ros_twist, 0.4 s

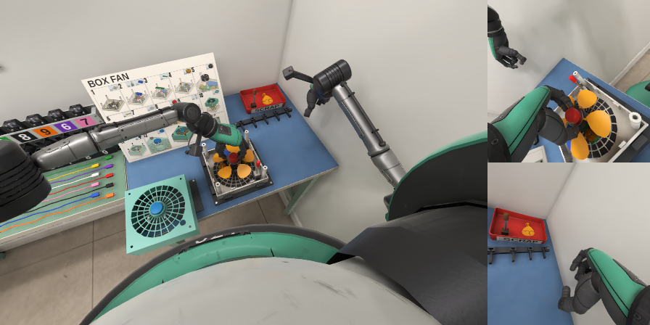R 491 -363 966, 1 0 -100, 81 -59 0, 20, tips 17 22 106, 17 72 108, 6 43 75, -10 40 66, -21 39 60. L 413 -68 898, 0 0 -100, 13 99 0, 38, tips 15 -22 124, 24 -75 125, 6 -74 125, -10 -40 60, -21 -39 54. Base. Head -15 59. Camera 72 -16 1434, 49 -14 -86, -26 -97 0

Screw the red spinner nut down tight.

right_twist: {linear: {x: 0.000, y: 0.000, z: 0.000}, angular: {x: 0.00, y: 0.00, z: 0.00}}
right_gripper: {position: 0.020}
right_thumb: {thumb_x: 0.000, thumb_y: 0.000, thumb_z: 0.000}
right_index: {index_x: 0.000, index_y: 0.000, index_z: 0.000}
right_middle: {middle_x: 0.000, middle_y: 0.000, middle_z: 0.000}
right_ring: {ring_x: 0.000, ring_y: 0.000, ring_z: 0.000}
right_little: {little_x: 0.000, little_y: 0.000, little_z: 0.000}
left_twist: {linear: {x: -0.006, y: -0.003, z: -0.001}, angular: {x: -0.01, y: 0.01, z: 1.32}}
left_gripper: {position: 0.036}
left_thumb: {thumb_x: 0.000, thumb_y: 0.000, thumb_z: 0.000}
left_index: {index_x: 0.001, index_y: 0.006, index_z: 0.000}
left_middle: {middle_x: 0.000, middle_y: 0.002, middle_z: 0.000}
left_ring: {ring_x: 0.000, ring_y: 0.001, ring_z: 0.003}
left_little: {little_x: -0.001, little_y: 0.000, little_z: 0.004}
cmd_vel: {linear: {x: 0.000, y: 0.000}, angular: {z: 0.000}}
head: {pan: 0.00, tilt: 0.00}
